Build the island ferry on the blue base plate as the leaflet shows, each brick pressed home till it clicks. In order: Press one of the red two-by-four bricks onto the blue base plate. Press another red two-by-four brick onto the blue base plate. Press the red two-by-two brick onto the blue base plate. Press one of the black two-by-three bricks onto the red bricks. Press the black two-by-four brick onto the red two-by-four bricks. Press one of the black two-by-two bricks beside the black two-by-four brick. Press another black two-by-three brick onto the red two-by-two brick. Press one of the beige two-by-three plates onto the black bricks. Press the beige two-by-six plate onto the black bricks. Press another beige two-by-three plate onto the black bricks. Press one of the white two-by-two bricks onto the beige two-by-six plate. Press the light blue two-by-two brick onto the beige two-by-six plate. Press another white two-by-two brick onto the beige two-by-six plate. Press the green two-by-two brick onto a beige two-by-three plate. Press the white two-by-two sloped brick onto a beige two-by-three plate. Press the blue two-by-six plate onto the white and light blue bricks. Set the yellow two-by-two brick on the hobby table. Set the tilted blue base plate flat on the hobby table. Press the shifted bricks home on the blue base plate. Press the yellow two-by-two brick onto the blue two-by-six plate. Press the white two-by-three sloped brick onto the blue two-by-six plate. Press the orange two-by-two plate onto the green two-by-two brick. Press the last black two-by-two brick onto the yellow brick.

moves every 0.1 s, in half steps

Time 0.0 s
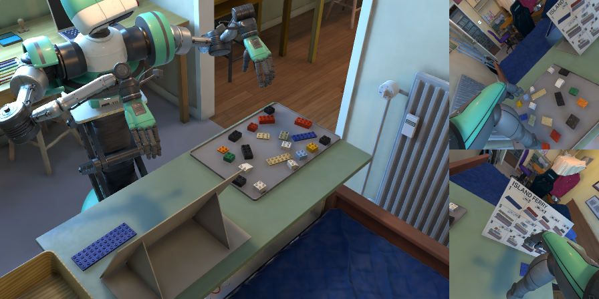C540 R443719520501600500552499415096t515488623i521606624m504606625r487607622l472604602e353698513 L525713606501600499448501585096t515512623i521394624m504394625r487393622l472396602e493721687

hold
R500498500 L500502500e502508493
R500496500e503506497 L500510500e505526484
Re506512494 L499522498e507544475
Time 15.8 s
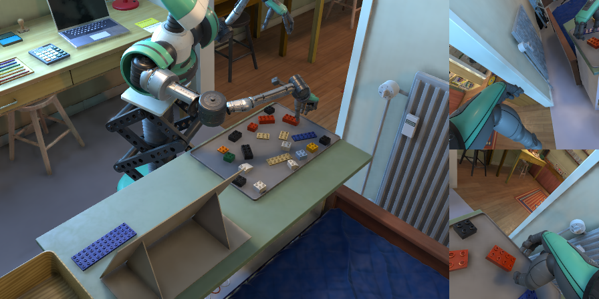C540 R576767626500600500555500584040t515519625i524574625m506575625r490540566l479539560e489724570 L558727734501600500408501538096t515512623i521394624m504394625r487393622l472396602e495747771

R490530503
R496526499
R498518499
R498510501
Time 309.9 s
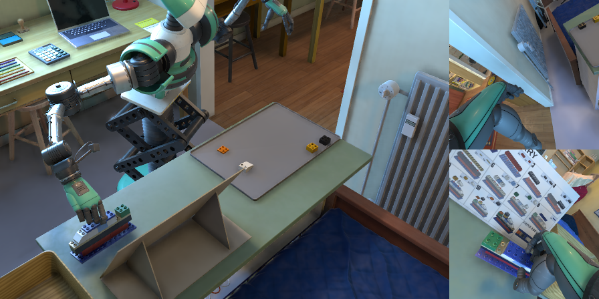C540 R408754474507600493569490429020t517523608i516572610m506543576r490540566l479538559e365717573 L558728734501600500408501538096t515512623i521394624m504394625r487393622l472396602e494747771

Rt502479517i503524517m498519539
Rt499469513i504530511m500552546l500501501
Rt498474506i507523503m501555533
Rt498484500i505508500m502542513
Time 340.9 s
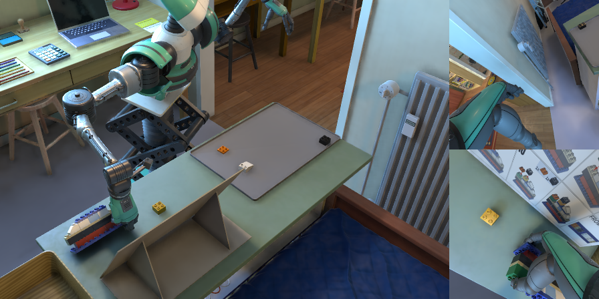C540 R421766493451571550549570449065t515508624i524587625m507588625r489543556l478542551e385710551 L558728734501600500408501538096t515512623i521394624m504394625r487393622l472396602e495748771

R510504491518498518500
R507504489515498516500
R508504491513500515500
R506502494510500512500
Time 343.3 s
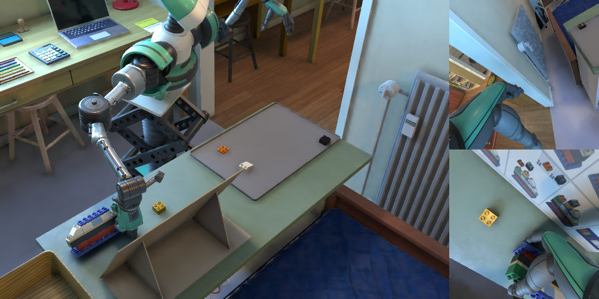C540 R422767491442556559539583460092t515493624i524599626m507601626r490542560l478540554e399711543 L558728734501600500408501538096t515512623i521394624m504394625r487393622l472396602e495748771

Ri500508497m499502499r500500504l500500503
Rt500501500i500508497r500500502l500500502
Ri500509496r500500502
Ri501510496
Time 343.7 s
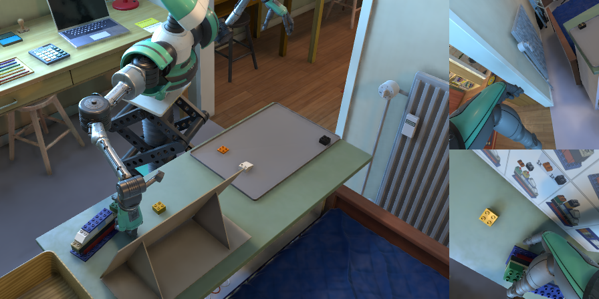C540 R422766491442556559539583459093t515492624i523600626m506602625r490541564l478540558e399711543 L558728734501600500408501538096t515512623i521394624m504394625r487393622l472396602e495748771

R499500498i501511496r500500502l501500501
Ri501512495
R499500498i501512495m500500501r500499501
Ri501512495m500499500l500499501
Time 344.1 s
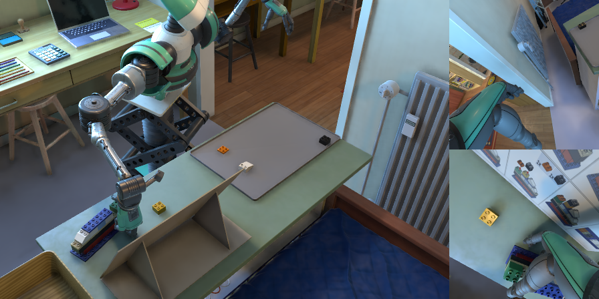C540 R422766491442556559539583459095t515492624i523602626m506603625r490541566l479540559e399711543 L558728734501600500408501538096t515512623i521394624m504394625r487393622l472396602e495748771

R500498500
Ri501512495m500499500
R501498498l501500500
hold
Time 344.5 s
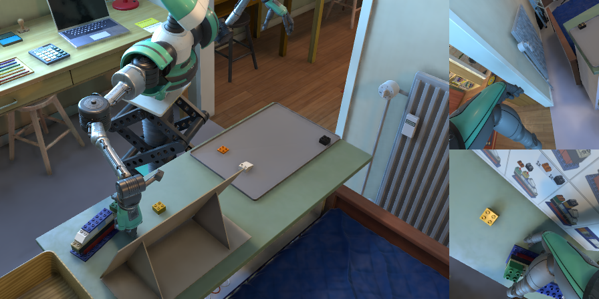C540 R422765491442556559539583459096t515492624i524606624m506602625r490540566l478539560e399711543 L558728734501600500408501538096t515512623i521394624m504394625r487393622l472396602e495748771

hold
R500502500i500507497
Ri500506497
hold
Ri501505498
R500498500t500506500i500498501m500495500
R500490500497498497500t500511500i500490501m500490500
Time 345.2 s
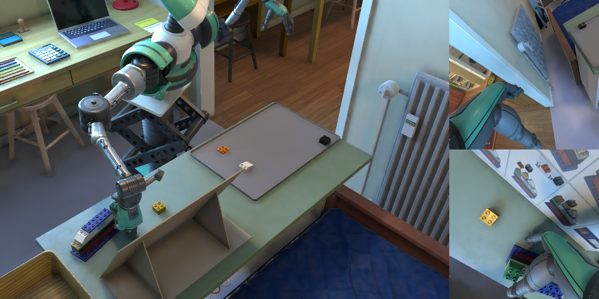C540 R422765491442556559539583459096t515493624i524608624m506601625r490540566l479539559e399711543 L558728734501600500408501538096t515512623i521394624m504394625r487393622l472396602e495748771

R500486500493496492500t500513500i500487502m500488500
R499484502488496487500t500512500i500488501m500488500
R497484505485496484500t500513500i500489500m500488500
R497484503482494481500t500507500i500488500m500488500
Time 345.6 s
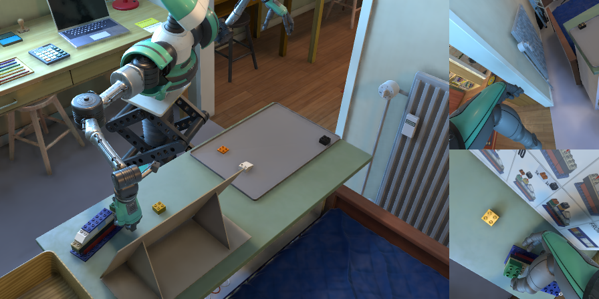C540 R422762491446566552547575454065t515509624i524592626m506586625r490540566l479539559e392710546 L558728734501600500408501538096t515512623i521394624m504394625r487393622l472396602e495748771

R497486503481492479500t500507500i500489500m501495500
R497486503480494477500t500504500i500489500m501495500e452508534
R495486506480494477500i500495500
R494486506480494477500i500495500m500497500
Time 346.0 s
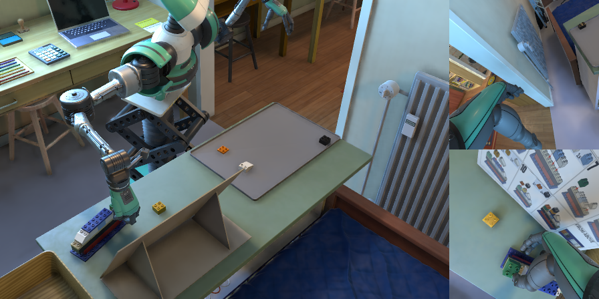C540 R422760491455581538561559447048t515516624i524579626m507578625r490540566l479539559e382711553 L558728734501600500408501538096t515512623i521394624m504394625r487393622l472396602e495748771

R494486506480494477500t500507499m499496499
R492488509482492476500t499500500i500499500m499500500
R492488509482492476500t499500500
R490490509482494476500
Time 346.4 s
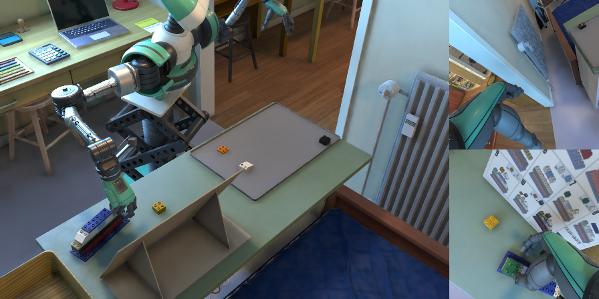C540 R421758492469592523572539443044t515518624i524577626m506576625r490540566l479539559e373713562 L558728734501600500408501538096t515512623i521394624m504394625r487393622l472396602e495748771

R490492509482494476500t500499500
R488494510484492474500e468532547
R488494510484492476500i500499500e474538546
R490496509485494477500
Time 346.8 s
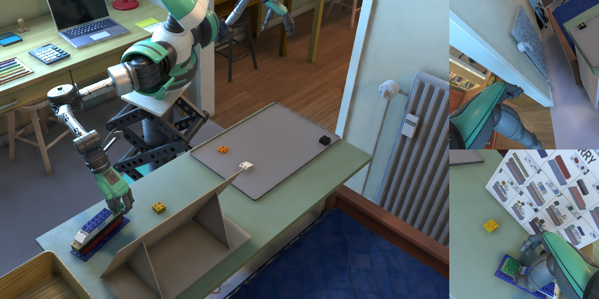C540 R419756494486599509581517444045t515517624i524577626m506577625r490540566l479539559e366719572 L558728734501600500408501538096t515512623i521394624m504394625r487393622l472396602e495748771

R490498509488496481500
R492496509491496484500
R492496507492496488500
R492496507495498491500
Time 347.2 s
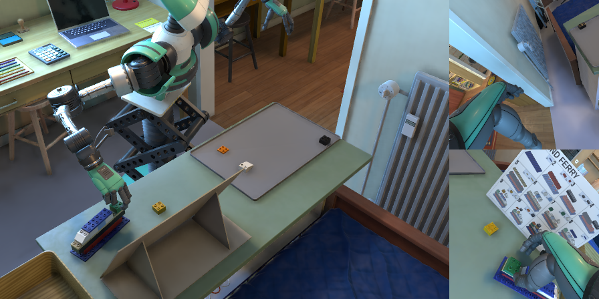C540 R418756495497600501584503445045t515517624i524577626m506577625r490540566l479539559e363725579 L558728734501600500408501538096t515512623i521394624m504394625r487393622l472396602e495748771

R494496506498498494500
hold
R498500501500500500500
hold
hold
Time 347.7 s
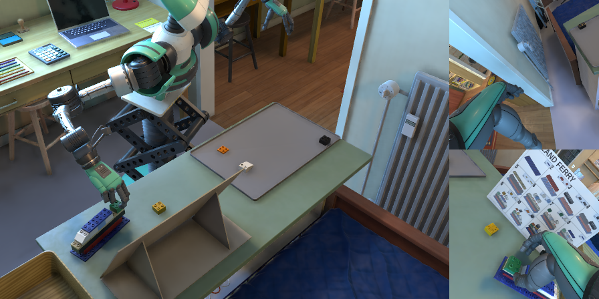C540 R417756496500600500584500446045t515517624i524577626m506577625r490540566l479539559e363726581 L558728734501600500408501538096t515512623i521394624m504394625r487393622l472396602e495748771

R496512495
R493526490
R490534488
R493536492500502500500
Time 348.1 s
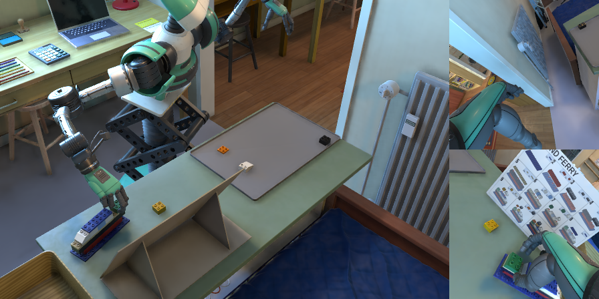C540 R416760494500600500584500446045t515517624i524577626m506577625r490540566l479539559e363727581 L558728734501600500408501538096t515512623i521394624m504394625r487393622l472396602e495748771

R496532495
R498524499m501500500
R500516500
R501510502
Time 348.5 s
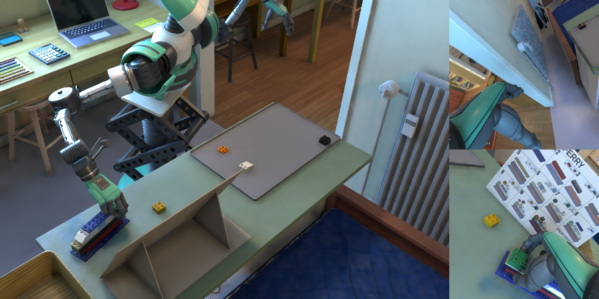C540 R415766493500600500584500445045t515517624i524577626m506577625r490540566l479539559e363728581 L558728734501600500408501538096t515512623i521394624m504394625r487393622l472396602e495748771

hold
R500500500
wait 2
Rt500505500i500494500m500495500
hold
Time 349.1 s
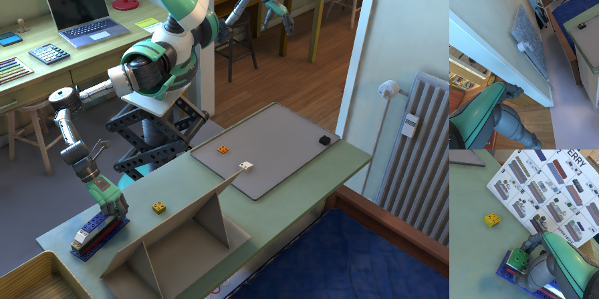C540 R415766494500600500584500445040t515519624i524574626m507575625r490540566l479539559e363728581 L558728734501600500408501538096t515512623i521394624m504394625r487393622l472396602e495748771

Ri500494500m500495500
Rt500504500i500494500m500495500
Rt500503500i500494500m500495500
Rt500504500i500494500m500495500
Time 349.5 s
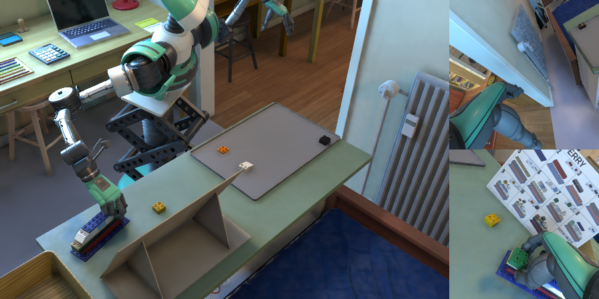C540 R415766494500600500584500445030t515523624i524567626m507568625r490540566l479539559e363728581 L558728734501600500408501538096t515512623i521394624m504394625r487393622l472396602e495748771

Rt500499500i500499500m500495500
Rm500495500
Rt501508499i499494499m499497499
Rt503527493i498486496m499491496r500501498l500500498
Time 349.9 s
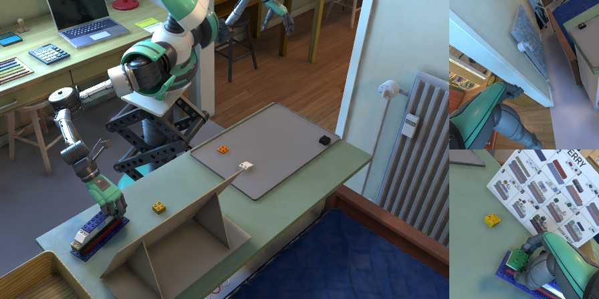C540 R416766494500600500584500445028t515522624i523565626m506565625r490540566l479539559e363728581 L558728734501600500408501538096t515512623i521394624m504394625r487393622l472396602e495748771

Rt505541484i497479492m499484492r500500497
Rt505544480i497477491m499481491l501500497
Rt505544479i497476490m499480490r500500497
Rt505543480r500500497l501501497
hold
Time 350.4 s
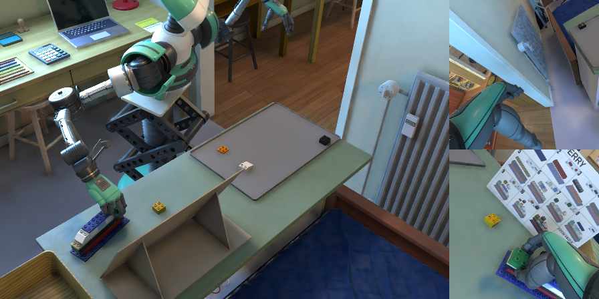C540 R416766494500600500584500445025t515525624i523565626m506565625r490540562l479539556e363728581 L558728734501600500408501538096t515512623i521394624m504394625r487393622l472396602e495748771

Rr500500497l500500498
Rl500500498
R500502500
R498504501r500501497l500501498
R498508501502500499500
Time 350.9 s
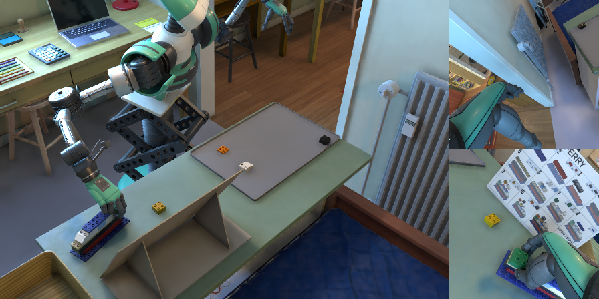C540 R415767494500600500584500445025t515525624i523565626m506565625r490540558l478540552e363728581 L558728734501600500408501538096t515512623i521394624m504394625r487393622l472396602e495748771

R498512501
R497514503
R497518503502500499500m499480491r500501499l500501499
R496520501
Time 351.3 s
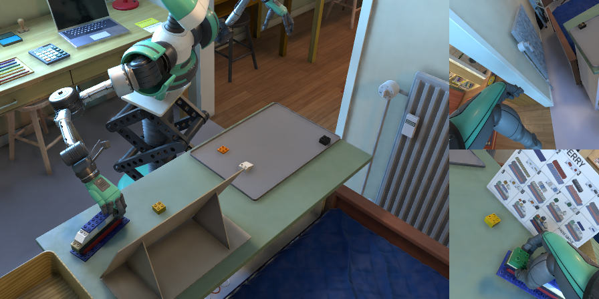C540 R415767494501600500584499445025t515525624i522565625m506565624r490541557l478541551e363729581 L558728734501600500408501538096t515512623i521394624m504394625r487393622l472396602e495748771

R496518501
Rt505543480r500502499
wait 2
R498510501
R498504501
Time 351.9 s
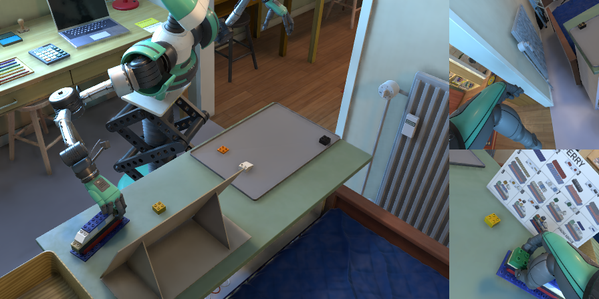C540 R415767494501600500584499445025t514525624i522565625m506565625r490543556l478542551e363729581 L558728734501600500408501538096t515512623i521394624m504394625r487393622l472396602e495748771

R500502500
hold
hold
R501502498t505542481i498477491m499481492
R505502494502504501500t504540483i498478492m499482493e503506495
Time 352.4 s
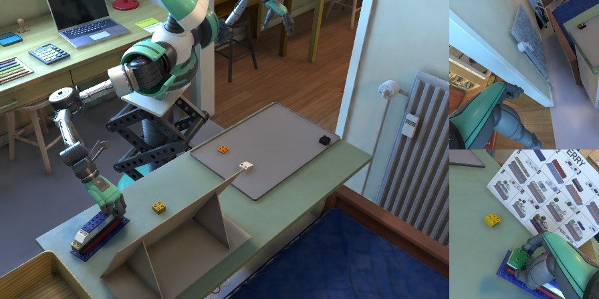C540 R415767494501600501584499445025t514525624i523564625m506565625r490543556l478541551e363728581 L558728734501600500408501538096t515512623i521394624m504394625r487393622l472396602e495748771

R509502489502508501500t504538484i498479492m499483493
R512502484500510500500t504537485i498480493m499484493
R515502481500512500500t504536485
R517502480500514500500t504536486
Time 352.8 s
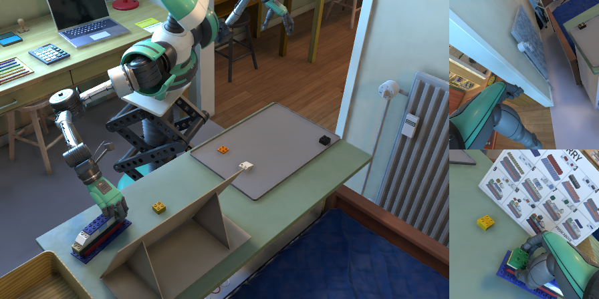C540 R418767491501600501579500439025t514525624i525564626m506565625r490543556l478541551e364728579 L558728734501600500408501538096t515512623i521394624m504394625r487393622l472396602e495748771

R516502478500516500500t503535486i496481493
R517502480500514500500i496481493
R514502483500512500500
R510502484500510500500
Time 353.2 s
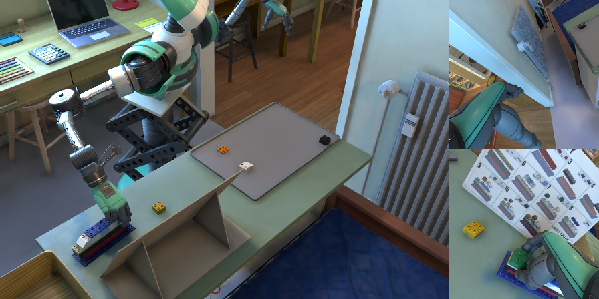C540 R421767487502600501573500431025t513525624i523564626m506565625r490543556l478541551e366727576 L558728734501600500408501538096t515512623i521394624m504394625r487393622l472396602e495748771

R507502489499508502500t505535487m500485494
R504502493
R501502498500502500500
hold
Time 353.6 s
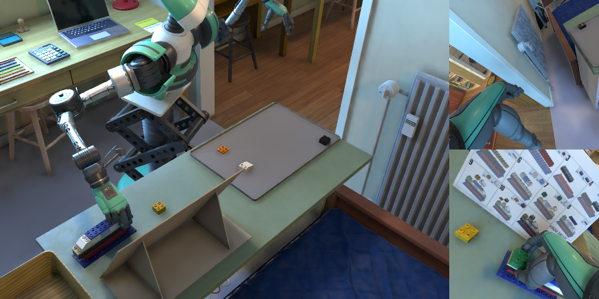C540 R422767485501600501570500429025t514524624i523564626m506565625r490543556l478541551e366726574 L558728734501600500408501538096t515512623i521394624m504394625r487393622l472396602e495748771

R500502500
hold
Rt503527492i498486496m499489496
Rt501509498i500495499m500496499
Rt500499500i500501500m500501500
Rt500499500i500502500
Rt500499500i500502500m500502500
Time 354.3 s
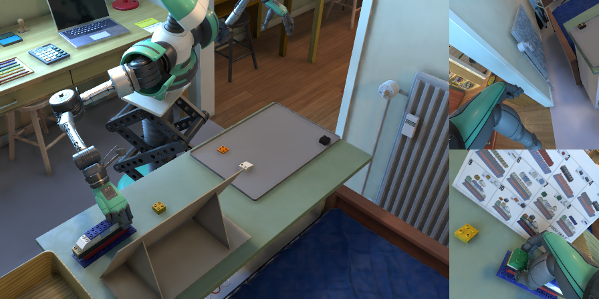C540 R422767485501600501570500428030t513522625i524566626m506567625r490543556l478541551e366726574 L558728734501600500408501538096t515512623i521394624m504394625r487393622l472396602e495748771

Rt500499500i500502500m500502500
Rt501496500i500506500m500506500r500499501l500499501
Rt501491500i500511500m500511500r500499502
Rt501494500m500508500r500498506l501498505
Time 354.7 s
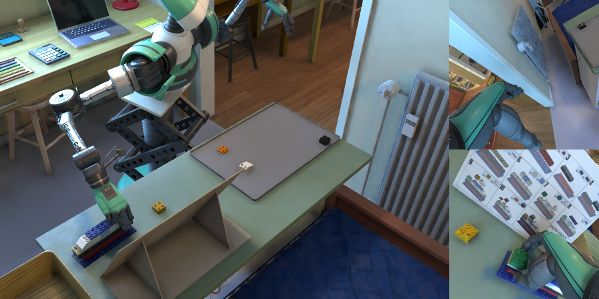C540 R422767485501600501570500428043t514516625i524574626m506575625r490542557l478541552e366726574 L558728734501600500408501538096t515512623i521394624m504394625r487393622l472396602e495748771

Rt501497500r500499504l501499504
Rt501501500m500501500r500498507l501498504
Rr500499506l500500504
Rr499499507l500500504
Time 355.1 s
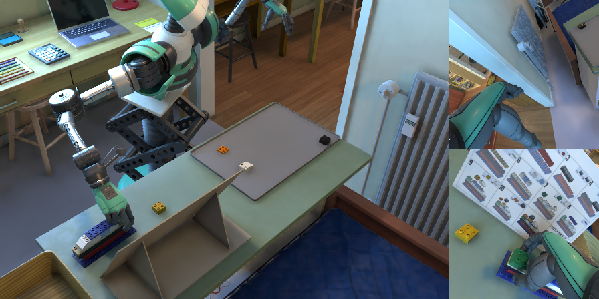C540 R422767485501600501570500428047t515516625i524578626m506577625r491540564l479539557e366726574 L558728734501600500408501538096t515512623i521394624m504394625r487393622l472396602e495748771

hold
Rr499500504
hold
Rr500501502
R500502500
R500500500r500501501
R499486498r500501500
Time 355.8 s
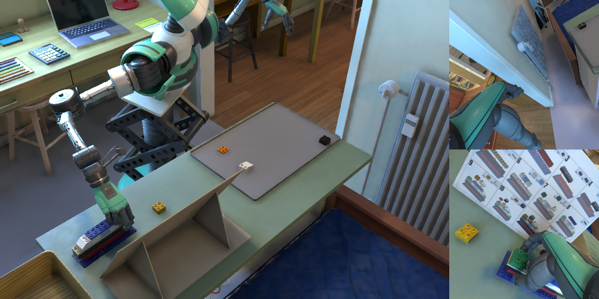C540 R422766485501600501570500428047t515516625i524578626m506577625r490540568l478539559e366726575 L558728734501600500408501538096t515512623i521394624m504394625r487393622l472396602e495748771

R499468498
R493446492r500500498
R482436481501498502500
R459456456499494502500e518494469
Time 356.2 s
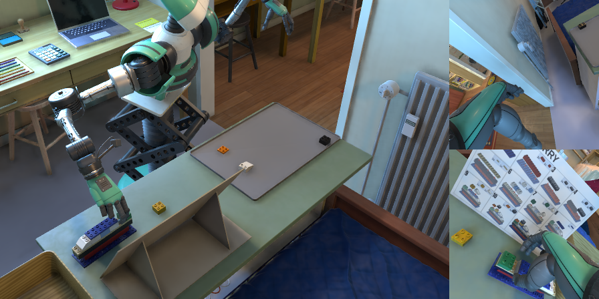C540 R419755482500600501571500429047t515516625i524578626m506577625r490540567l478539559e367723572 L558728734501600500408501538096t515512623i521394624m504394625r487393622l472396602e495748771

R440486435498494501500
R437502429500496500500
R441506437501496502500
R451504450
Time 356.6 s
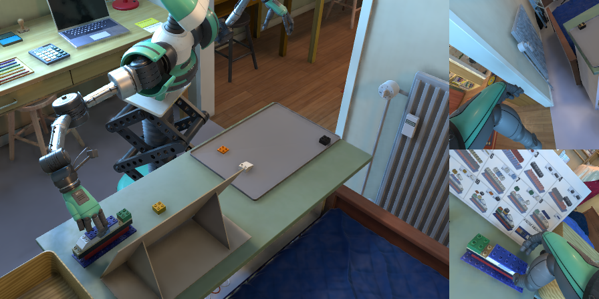C540 R406756468500600501573501432047t515516625i524578626m506577625r490540567l478539559e373722563 L558728734501600500408501538096t515512623i521394624m504394625r487393622l472396602e495748771

R462504459498498501500
R472502471
R482502481
R491500490
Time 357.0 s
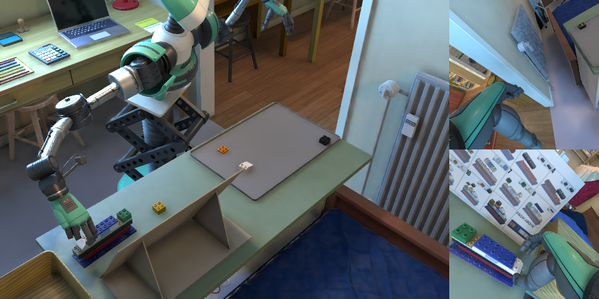C540 R401756462500600501574500432047t515516625i524578626m506577625r490540567l478539559e377720558 L558728734501600500408501538096t515512623i521394624m504394625r487393622l472396602e495748771

hold
hold
hold
R498514499
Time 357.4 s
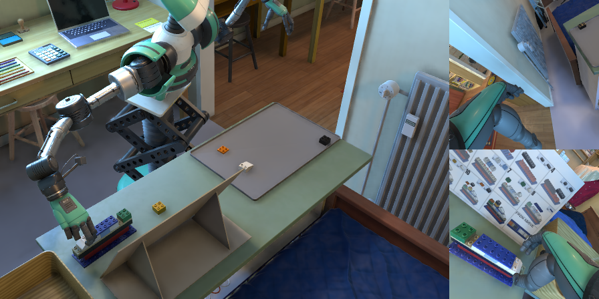C540 R401756462500600500574500432047t515516625i524578626m506577625r490540566l478539559e377720558 L558728734501600500408501538096t515512623i521394624m504394625r487393622l472396602e495748771

R498528499
R498534499
R500530500498502501500
R500522500
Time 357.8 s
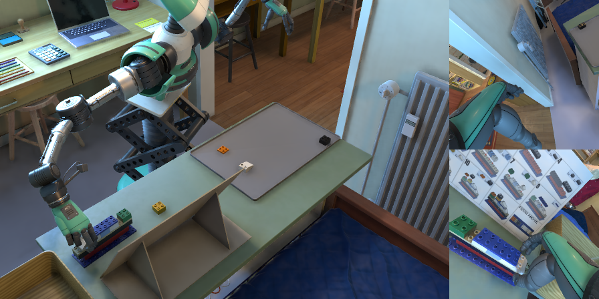C540 R401763462500600500573500432047t515516625i524578626m506577625r490540566l478539559e377722559 L558728734501600500408501538096t515512623i521394624m504394625r487393622l472396602e495748771

R500514500500500500500
R500506500
hold
hold
Rt500503500i500496500m500497500
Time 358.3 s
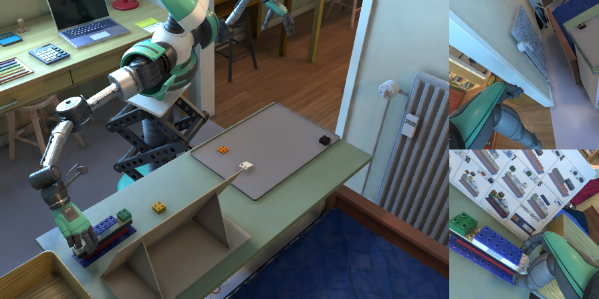C540 R401765462500600500573500432047t515516625i524578626m506577625r490540566l478539559e377723559 L558728734501600500408501538096t515512623i521394624m504394625r487393622l472396602e495748771

Rt500505500i500494500m500495500
Rt500505500i500493500m500495500
Rt500505500i500493500m500495500
Rt500505500i500493500m500495500
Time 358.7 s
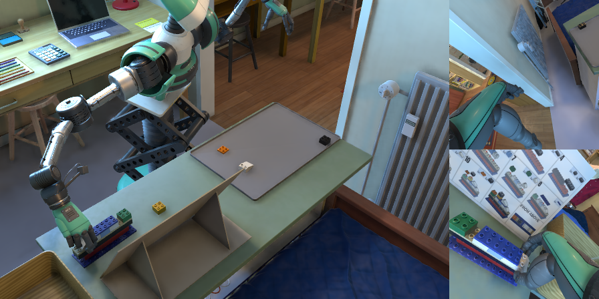C540 R401764462500600500573500432035t515521625i524570626m506572625r490540566l478539559e377723559 L558728734501600500408501538096t515512623i521394624m504394625r487393622l472396602e495748771

Rt500505500i500493500m500495500
Rt500505500i500493500m500495500
Rt500500499i500498499m500495500
Rt500502500i500496499m500499500
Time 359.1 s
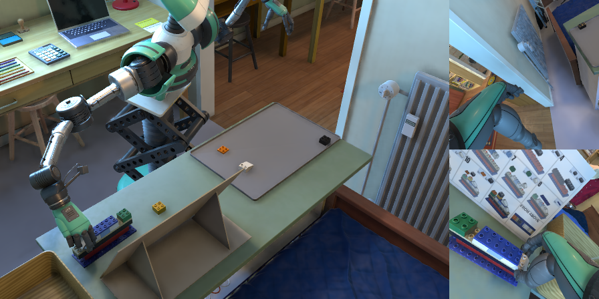C540 R401764462500600500573500432029t515522625i524566627m506567626r490540566l478539559e377723559 L558728734501600500408501538096t515512623i521394624m504394625r487393622l472396602e495748771

Rt501519495i498489496m500493497r500500498l501500499
Rt503536487i497481494m499487494r500500497l501500497
Rt505547478i496476490m499481490
Rt506545479i497475490r500500497
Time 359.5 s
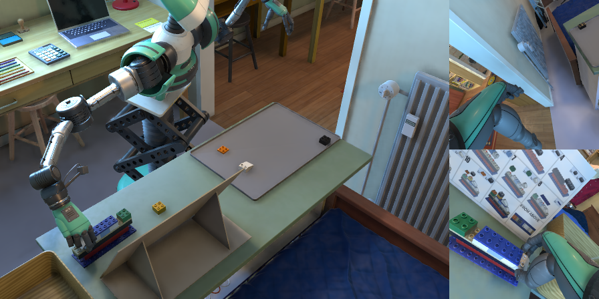C540 R401765462500600500573500432025t515525624i523565626m506566625r490540564l479539557e377723559 L558728734501600500408501538096t515512623i521394624m504394625r487393622l472396602e495748771

Ri497475490m499480491r500500497l501500498
Rl501501498
Rr500500497l500501498
Rl500500498
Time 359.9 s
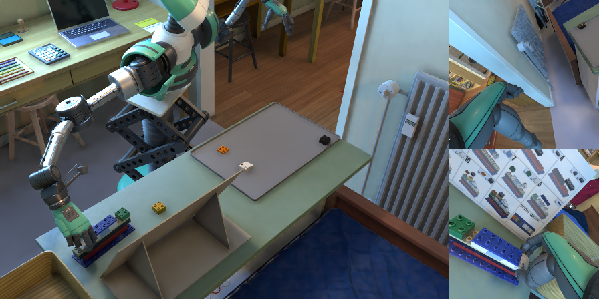C540 R401765462500600500573500432025t514525624i525565626m507566625r490540561l479540554e377723559 L558728734501600500408501538096t515512623i521394624m504394625r487393622l472396602e495748771

Rm499480490r500501497l500500498
hold
R500504500r500501497l500501498
R499508502
R497512503
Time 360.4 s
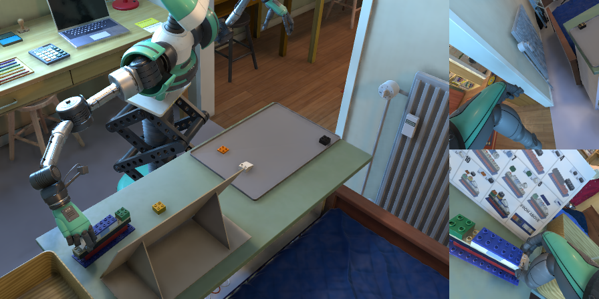C540 R401765462500600499573499432025t514525624i525565626m508566625r490541557l478541552e377723559 L558728734501600500408501538096t515512623i521394624m504394625r487393622l472396602e495748771

R497516503t508543479r500501499l500501499
R496520501
R496522501
R496522501t506543480r500501499
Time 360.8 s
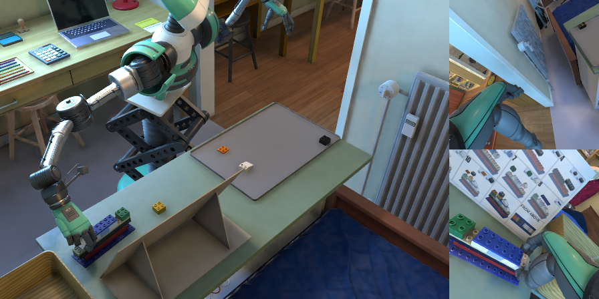C540 R401765462500600499573499432025t514526624i525565626m508566624r490542556l478542551e377723559 L558728735501600500408501538096t515512623i521394624m504394625r487393622l472396602e495748771

R496522501
R499504496
R499500496
R499502498500500500500
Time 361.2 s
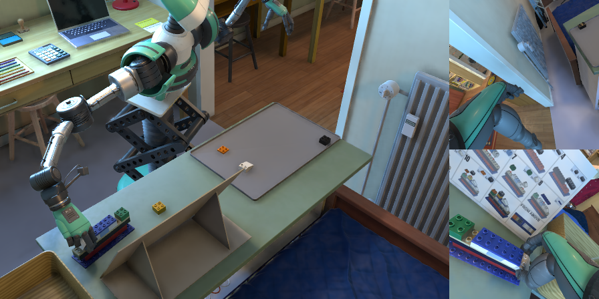C540 R401765461500600500573500432025t513525624i525564626m508566624r490543556l478542551e377723559 L558728734501600500408501538096t515512623i521394624m504394625r487393622l472396602e495748771

hold
hold
hold
R499500502t505530490i497484495m498487495
R499498502t501507499i499496499m499497499
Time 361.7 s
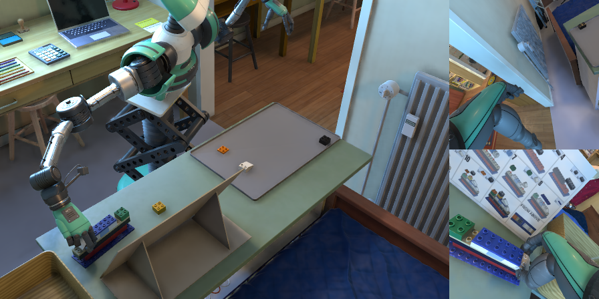C540 R401765462500600499573499432025t513525624i525564626m508566624r490543556l478542551e377723559 L558728734501600500408501538096t515512623i521394624m504394625r487393622l472396602e495748771

Rt500499500i500501500m500501500
Rt500499500i500501500m501501500
R500498500t500499500i500502500m501502500
R500496500t500499500i500502500m500502500
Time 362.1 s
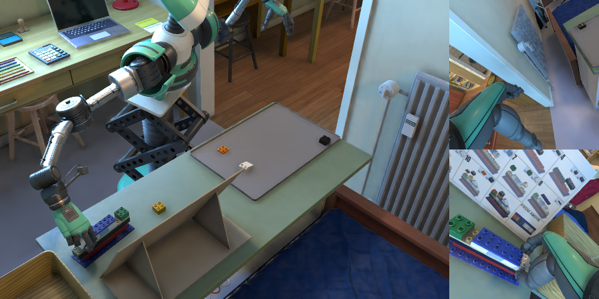C540 R400765462500600499573500432030t513522624i525567626m508568625r490543556l478542551e377723559 L558728734501600500408501538096t515512623i521394624m504394625r487393622l472396602e495748771

R500490500t501495499i500508499m500507500r500499502l500499501
R500484500t502494499i499508499m499508500r500497503l501497503
R502472499t502496500m499505501r500498506l500499504
R504460501t501500500m498501500r500499504l500499503
